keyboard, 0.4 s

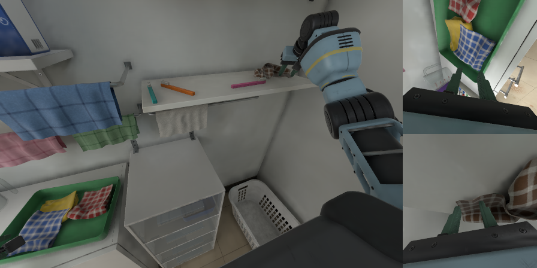R 392 149 661, 14 78 61, -97 0 24, 40. L -559 480 106, -46 76 47, 18 59 -79, 34. Base. Head -20 37. Camera 1406, 0 60 80, 100 0 0

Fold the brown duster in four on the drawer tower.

R> a4 w2 x14
